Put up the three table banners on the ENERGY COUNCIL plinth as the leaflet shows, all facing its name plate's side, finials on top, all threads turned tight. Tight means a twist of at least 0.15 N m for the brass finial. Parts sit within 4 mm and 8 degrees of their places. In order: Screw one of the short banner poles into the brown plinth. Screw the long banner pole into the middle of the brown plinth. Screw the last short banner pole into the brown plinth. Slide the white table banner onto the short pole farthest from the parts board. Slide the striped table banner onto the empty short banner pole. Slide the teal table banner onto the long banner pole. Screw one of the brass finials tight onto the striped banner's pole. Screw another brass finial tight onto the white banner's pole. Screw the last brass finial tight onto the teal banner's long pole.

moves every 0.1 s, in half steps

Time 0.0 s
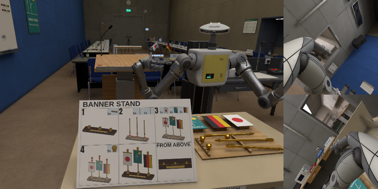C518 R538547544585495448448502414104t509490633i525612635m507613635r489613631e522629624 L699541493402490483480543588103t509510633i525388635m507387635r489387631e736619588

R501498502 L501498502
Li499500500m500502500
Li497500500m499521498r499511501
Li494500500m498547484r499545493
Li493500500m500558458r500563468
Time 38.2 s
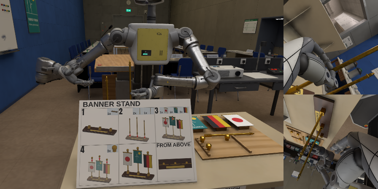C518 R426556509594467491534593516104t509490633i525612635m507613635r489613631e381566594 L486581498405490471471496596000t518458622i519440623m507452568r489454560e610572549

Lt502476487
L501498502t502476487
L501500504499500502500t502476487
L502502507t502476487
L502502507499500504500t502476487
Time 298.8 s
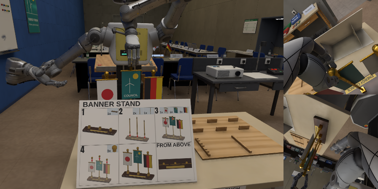C518 R390556502594467492534593516104t509490633i525612635m507613635r489613631e346566587 L487541499501600500486500599017t516467634i525434635m507434636r489441632e557449528

L505500503499612502500t501488497
L505500503499596502500t501488497
L503498503499574502500t501488497
L501498502499544504500t501488496
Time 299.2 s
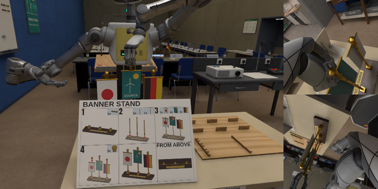C518 R391556502594467492534593516104t509490633i525612635m507613635r489613631e346566587 L487541499501600500547500588017t516467634i525434635m507434636r489441632e577455531

L501498502499518504500t501488497
Lt501489497i499506498
Lt500490498i499505499m500504499
Lt500491498
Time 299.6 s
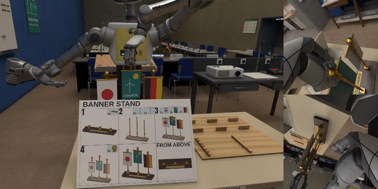C518 R390556502594467492534593516104t509490633i525612635m507613635r489613631e346566587 L487541499500600499550501587017t516467634i525434636m507433636r489441632e580457532

L503500503500502500500t500496499i500502499m500502499
L503500503500504500500t500500499i500500499m500500499
L501500502502504501500t500501500r500499500
L501500502502504501500i500499500m500499500
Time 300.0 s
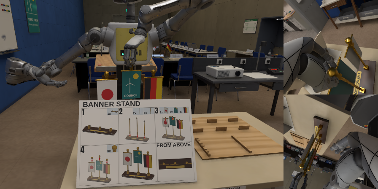C518 R390556502594467492534593516104t509490633i525612635m507613635r489613631e346566587 L487541499500600500552500585019t515469634i525433635m507433635r489441632e580457532

L501498502500490500500t500501500m500499500r500498500
L503498505500466500500t500501500i500498500m500498500r500498500
L501498504500436500500t499505500i500494500m500494500r500494500e432468490
L499498504500408500500t499505500i500493500m500493500r500490500
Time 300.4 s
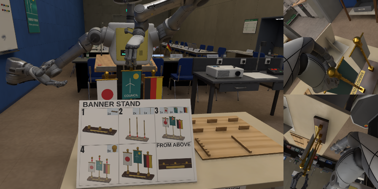C518 R391556502594467492534593516104t509490633i525612635m507613635r489613631e346566587 L487542499499600501522499598027t515472634i525429635m507428635r489436632e574454531

L497498503499392498500t500503500m500495500r500490500
L497498503499386498500r500491500e372478482
L499498502499386498500t500499500
L502498501501386498500
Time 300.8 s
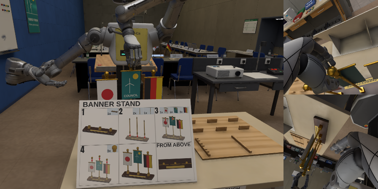C518 R390556502594466492534593516104t509490633i525612635m507613635r489613631e346566587 L487541499499600500443499582032t515474634i525425635m507425635r489425632e551449527

L501498502501386498500
L501500502501386498500e422526481
L501500502501386498500
L501500502501386498500
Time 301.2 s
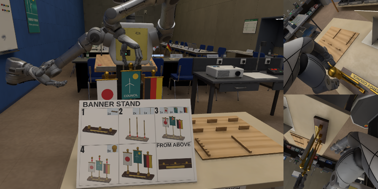C518 R390556502594467492534593516104t509490633i525612635m507613635r489613631e346566587 L486541499499600499401499514032t515473634i525425635m507425635r489425632e536454524

L502500501502386499500
L502500501502388501500e491544479
L504500501500388500500
L503498503500388500500
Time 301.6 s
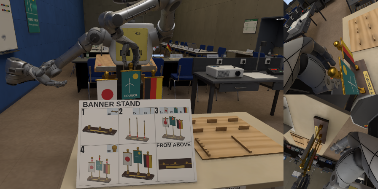C518 R390556502594467492534593516104t509490633i525612635m507613635r489613631e346566587 L487541499500600499423500437032t515473634i525425635m507425635r489425632e535462519

L503498503502386501500
L504500501501386502500e555524490
L504500501501386502500
L506498502501386502500
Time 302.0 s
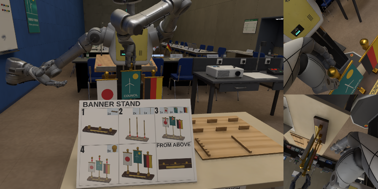C518 R390556502594467492534593516104t509490633i525612635m507613635r489613631e346566587 L487542499501600500494500400032t515473634i525425635m507425635r489425632e546467518

L505496503499386502500
L505498503499386502500e593486523
L503498503501400504500
L503496503501422504500t500499500m500501500r500501500
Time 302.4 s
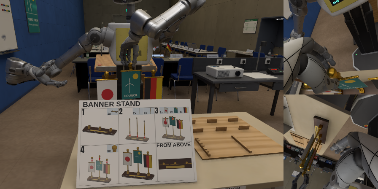C518 R390556502594467492534593516104t509490633i525612635m507613635r489613631e346566587 L487542499501600500564499423032t515473634i525425635m507425635r489425632e565464522

L501496502501452504500t501496500i499503500m500504500r500505500
L502498501499482502500t501495500i499504500m500505500r500506500
L502500501499500502500t501495500i500505500m500505500r500506500
L501500502499506502500t501496500i500504500m500505500r500505500
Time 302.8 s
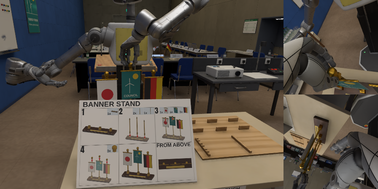C518 R390556502594467492534593516104t509490633i525612635m507613635r489613631e346566587 L487542499500600500573500432022t515468634i525430635m507430636r489432632e570463524

L501498502499518502500t501496500i500504500m500505500
L501498502500538500500t500495498i500502499m500502499r500503500
L501500502500564500500t501485495i499507498m500504498
L499500502498590499500t502475491i498512496m499507497e417518471
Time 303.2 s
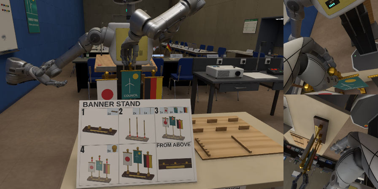C518 R390556502594467492534593516104t509490633i525612635m507613635r489613631e346566587 L487542499499600500546500411017t516465633i525432635m507431636r489435632e564465521

L499498502498606499500t503472489i498515495m499509496
L497498503499612498500t503471488i498516494m500511495
L498498506499612498500t503471488i498518494m500512495r500501500
L500498506499612498500t502473489i498517494r500502500e413492499
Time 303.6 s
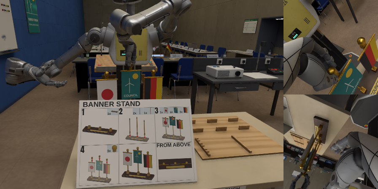C518 R390556502594467492534593516104t509490633i525612635m507613635r489613631e346566587 L487542499498600500467499406016t516464633i524433635m506431635r489436632e546468517

L501498504499612498500t502474490i498516495m500511496
L501498504499612498500t501476491i498514495m500510496
L501498504499612498500t501478492i499513496e455470515
L501498504499612498500t501480493i499512496m500509497
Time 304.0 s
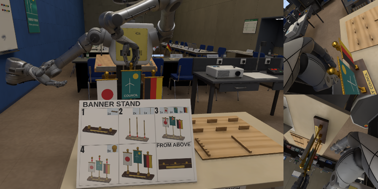C518 R390556502594467492534593516104t509490633i525612635m507613635r489613631e346566587 L487542499499600501409500459016t516464633i525433635m506431635r489437632e535463519

L501498504498612499500t500482494i499511496m500508497
L503498505498612499500t500483494i498510497
L503498503498612499500t500483495e519460522
L503498503498612499500t500483495i498509497
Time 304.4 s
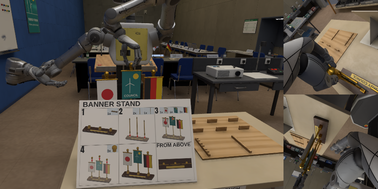C518 R390556502594467492534593516104t509490633i525612635m507613635r489613631e346566587 L487542499500600501408500538016t516465634i525433635m506432635r489437632e537455523

L503498505498614499500t500482494i499510497
L503500505499612502500t500482494
L503500505499612502500t500483494e585488515
L503498503499612502500t500483494
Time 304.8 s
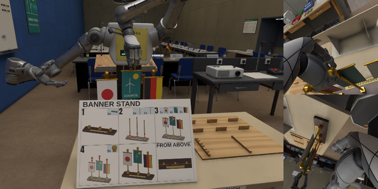C518 R390556502594467492534593516104t509490633i525612635m507613635r489613631e346566587 L487542499500600500465500594016t516465634i525433635m506432635r489437632e551450527

L503500505499612502500t500483494i498509497
L505500503499612502500t500483494e616528517
L505498503499598502500t500483494i498510497
L505498503499576502500t500481494
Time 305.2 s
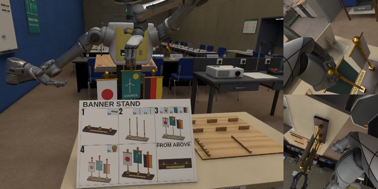C518 R391556502594467492534593516104t509490633i525612635m507613635r489613631e346566587 L487542499501600500537499593016t516465634i524433635m506432635r489437632e574454530

L501498502499546504500t500481493i499511496
L501498502499520504500t500481493
L501498504499506502500t499484495i499509497
Lt499488496i499507498m500507497
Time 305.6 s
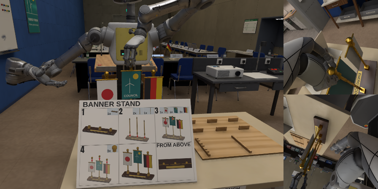C518 R390556502594467492534593516104t509490633i525612635m507613635r489613631e346566587 L487542499500600500550500586016t516465634i525433635m506432635r489437632e580457532

Lt499487496
Lt499493498i499504499m500504499
L503498503500502500500t500499500i500501500m500501500
L501500502500504500500t500500499i500499500m500499500r500499500
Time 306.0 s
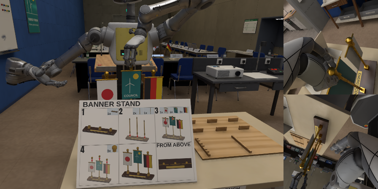C518 R390556502594467492534593516104t509490633i525612635m507613635r489613631e346566587 L487542499500600500551500586018t516466634i525432635m506431636r489437632e580457532

L501500502500506500500t500500499
L501500502500494500500i500499500m500499500r500498500
L503498503500470500500t500501500i500499500m500499500r500498500
L501498504500442500500t499504501i500495500m500495500r500495500e438470492
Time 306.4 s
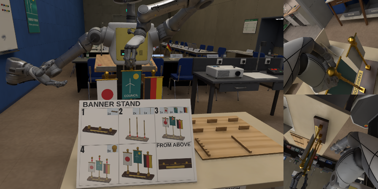C518 R391556502594467492534593516104t509490633i525612635m507613635r489613631e346566587 L487542499500600500539500592021t516468633i525430635m506429636r489435632e579456531

L499498504500412500500t499507501i500494500m500494500r500492500
L497498503500394500500t499505501i500496500m500496500r500490500
L497498503499386498500m500499500r500493500e375478479
L501498502499386498500r500497500
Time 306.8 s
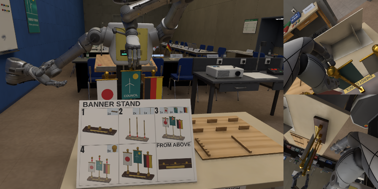C518 R390556502594467492534593516104t509490633i525612635m507613635r489613631e346566587 L487542499499600500465499594032t515473634i525426635m506424636r489425632e558450528

L501498502499386498500
L502498501501386498500m500501500e405516483
L502498501501386498500
L501498502501386498500
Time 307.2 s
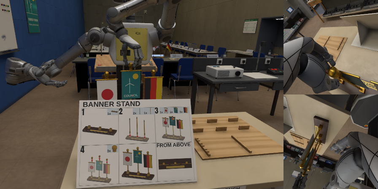C518 R390556502594467492534593516104t509490633i525612635m507613635r489613631e346566587 L487542499499600499407499538032t515473634i525426635m506425636r489425632e540453524

L501500502501386498500
L501502502502388499500e462528488
L502500501502388501500e473520493
L502498501500386500500
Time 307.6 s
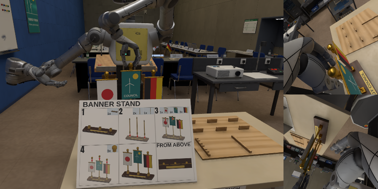C518 R390556502594467492534593516104t509490633i525612635m507613635r489613631e346566587 L487542499500600500406500467032t515473634i525426635m506425636r489425632e533458521

L504498501500386500500
L504498501502388501500e536532483
L504498501501386502500
L504498501499386502500
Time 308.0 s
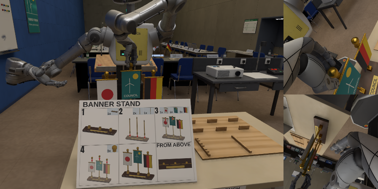C518 R390556502594467492534593516104t509490633i525612635m507613635r489613631e346566587 L487542499500600500470500405032t515473634i525426635m506425636r489425632e540464519

L505500503499386502500
L505498503501386502500
L503498503501386502500
L504496501501396502500
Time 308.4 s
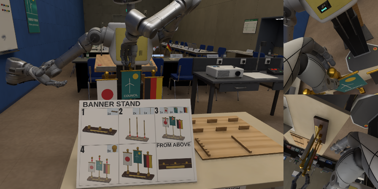C518 R390556502594467492534593516104t509490633i525612635m507613635r489613631e346566587 L487542499501600500540499409031t515473634i525426635m506425636r489425632e559464520

L503496503501418504500
L503496503499446504500t501496500i500503500m500504500r500504500
Lt501494500i500504500m500506500r500506500
L502498501499496502500t501494500i500504500m500506500r500506500
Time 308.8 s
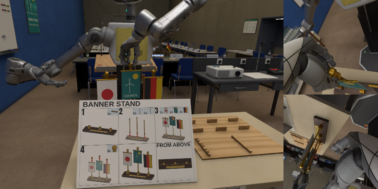C518 R390556502594467492534593516104t509490633i525612635m507613635r489613631e346566587 L487542499500600500574500433023t515469634i525429635m506430636r489429632e569461525

L501500502499504502500t501495500i500505500m500505500r500506500
L501500502500514500500t500500499i500504500m500501499
L501498502500534500500t500495499i500502500m500503499r500503500
L501498502500560500500t502482494i499507497m500506497r500503500
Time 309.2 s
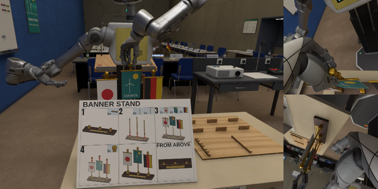C518 R390556502594467492534593516104t509490633i525612635m507613635r489613631e346566587 L487542499500600500561500421019t516467634i525432635m506432636r489434632e567462523

L499500502500586500500t503471490i498513495m500509497e423522471
L499500502500604500500t503471489i498515495m500510496
L497498503498612499500t502474490i498514495
L499498504499612498500t502476491
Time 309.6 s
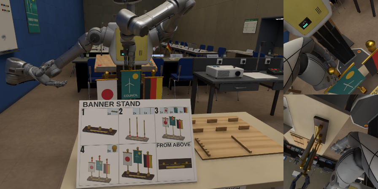C518 R390556502594467492534593516104t509490633i525612635m507613635r489613631e346566587 L487542498498600500491500400016t516464634i525433635m506431636r489436632e551466518

L501500504499612498500t502478492i498512496e409494498
L501500504499612498500t501480493i498511497m500509497
L500498506499612498500t501482494i498510497
L501498504499612498500t501483494i499509497m500508497
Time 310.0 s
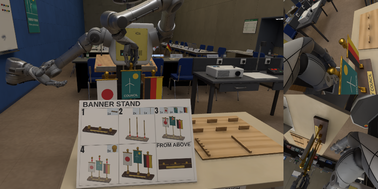C518 R390556502594467492534593516104t509490633i525612635m507613635r489613631e346566587 L487542499499600500421499438016t516465634i525432635m507431636r489436632e537463519

L501500502499612498500t501484495e466466518
L501500504498612499500t500485495i499508497
L500498506498612499500t500485495m500507497
L503500505498612499500t500485495
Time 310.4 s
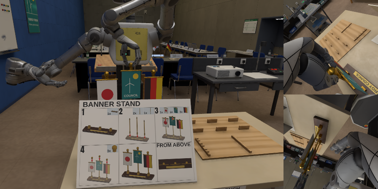C518 R390556502594467492534593516104t509490633i525612635m507613635r489613631e346566587 L486542499499600501401499515016t516465634i525433635m507432635r489436632e535456523

L503500503498612499500t501483494i498509497m500508497e532464521
L503498505498612499500t501481493i498510497
L503498505498612499500t501479493i498511497m499509497
L503498505499612502500t501478492i499512496
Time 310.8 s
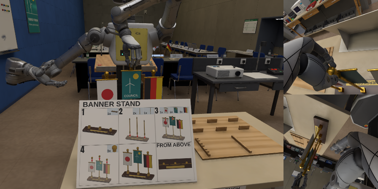C518 R390556502594467492534593516104t509490633i525612635m507613635r489613631e346566587 L487542499500600500435500576016t516465634i525433635m506432635r489436632e545449527

L503498503499612502500t501478492e598496514
L505500503499612502500t501479493i499511496
L505498505499612502500t501480493
L505498505499602502500t500480493i498510497
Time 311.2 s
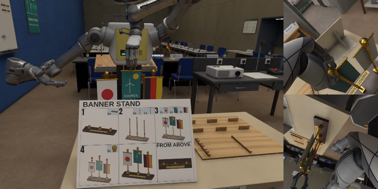C518 R390556502594467492534593516104t509490633i525612635m507613635r489613631e346566587 L487542499501600500519500598016t516465634i525433635m505432636r489436632e567451530

L504498501499582502500t500481494e583532514
L501498502499554502500t500481494i498509497
L501498502499526504500t500482494
Lt500483494m501508497
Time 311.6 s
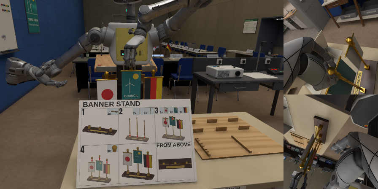C518 R390556502594467492534593516104t509490633i525612635m507613635r489613631e346566587 L487542499500600499550501587016t516464634i525433635m505432636r489436632e579455532

Lt499484494
Lt499484495i499509497
L503498503500502500500t499491497i499505498m500504498
L501498504500504500500t500499500i500501500m500501500
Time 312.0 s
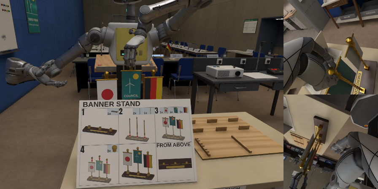C518 R390556502594467492534593516104t509490633i525612635m507613635r489613631e346566587 L487542499500600500551501586017t516465634i525432635m506431636r489436632e580456532

L501498504500504500500t500501500i500499500m500499500r500499500
L501498502500504500500m500499500
L501500502500494500500i500499500m500499500r500498500
L499500504500470500500t500501500i500499500m500499500r500498500
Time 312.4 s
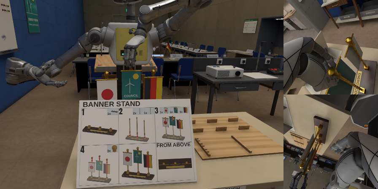C518 R390556502594467492534593516104t509490633i525612635m507613635r489613631e346566587 L487542499500600500548500588020t516467634i525431635m506430636r489435632e579456532

L497500505502438501500t499504500i500495500m500496500r500495500
L491498504500406500500t499507500i500494500m500494499r500492500e393464481
L490496499501386498500m500496499r500491500e366466480
L493496496499380498500t500503500i500499500m501499500e365480480
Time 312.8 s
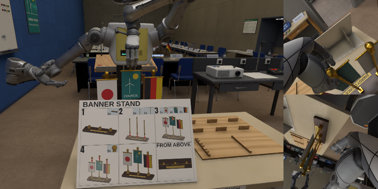C518 R390556502594466492534593516104t509490633i525612635m507613635r489613631e346566587 L485542499499600501481499598032t515473634i525425635m506424635r489426632e561450529

L499500496499380498500r500498500e377498481
L505500495499380498500
L509498496501380498500
L509498498501380498500
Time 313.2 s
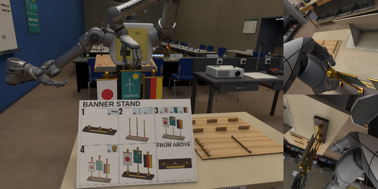C518 R390556502594467492534593516104t509490633i525612635m507613635r489613631e346566587 L486542497498600500412499548032t515474634i525426635m507425636r489425632e540451525

L508500500501380498500e446540479
L508500500501380498500e462542479
L508498502501390498500
L508498502502414499500
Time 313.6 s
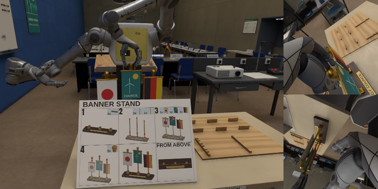C518 R390556502594467492534593516104t509490633i525612635m507613635r489613631e346566587 L487542497500600500405500469032t515474634i525426635m507425636r489425632e534459521

L507500504502444501500
L503500503500472500500
hold
hold
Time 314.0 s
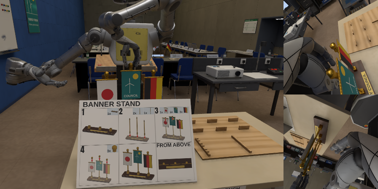C518 R390556502594467492534593516104t509490633i525612635m507613635r489613631e346566587 L487542497500600500412500452032t515474634i525426635m507425636r489425632e534462519

hold
hold
hold
L503498503
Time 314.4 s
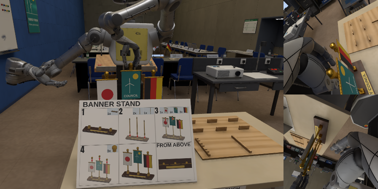C518 R390556502594467492534593516104t509490633i525612635m507613635r489613631e346566587 L487542497500600500412500452032t515474634i525426635m507425636r489425632e534462519

Lt500499500m500502499r500502500
L503496505500502500500t501496500i500503500m500505499r500506500
L503496505500504500500m500505500
L503496505499504502500t501496500i500504500m500504500r500506500
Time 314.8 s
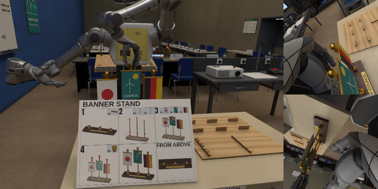C518 R390556502594467492534593516104t509490633i525612635m507613635r489613631e346566587 L488542497500600500411500454024t515470634i525428635m507430635r489430632e535462520

L503498505499504502500t501497500i500504500m500504500r500506500
L503498503500504500500t500497500m500505500r500506500
L502498501500504500500t500501500i500504500m500499500r500506500
L502498499500504500500i500504500m500499500r500506500
